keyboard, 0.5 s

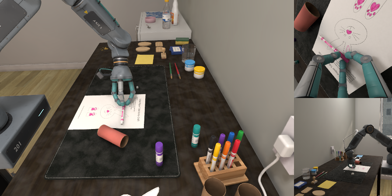R -120 458 612, 1 85 -53, -2 53 85, 14, tips 0 -16 147, 13 7 146, -14 7 146. Camera 480, -3 58 81, 100 5 0

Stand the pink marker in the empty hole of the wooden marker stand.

> x6 thumb 0 4 0 index -3 -2 0 middle 2 -1 0
